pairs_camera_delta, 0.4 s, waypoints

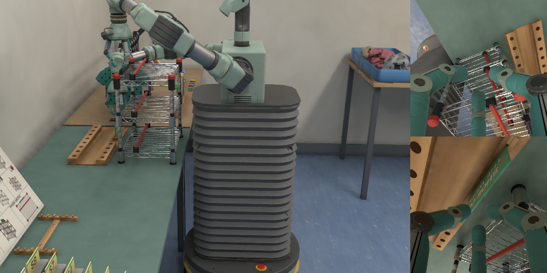R -415 -116 2374, -1 100 10, 100 2 -4, 22, tips 0 -19 147, 17 10 146, -16 10 146. L -311 -272 1852, 0 94 35, -100 2 -7, 30, tips 0 23 147, 20 -11 147, -20 -12 147. Base. Camera 850, 0 -94 -35

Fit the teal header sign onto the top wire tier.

R: position x=-2 y=+25 z=+16 grip=+1 thumb thumb_x=+0 thumb_y=+0 thumb_z=+0 index index_x=+0 index_y=+0 index_z=+1 middle middle_x=+0 middle_y=+0 middle_z=+0 | L: position x=+0 y=+0 z=+0 grip=-1 index index_x=+0 index_y=+0 index_z=+0 middle middle_x=+0 middle_y=+0 middle_z=+0 | base forward=+0 left=+0 turn_left=+0.0
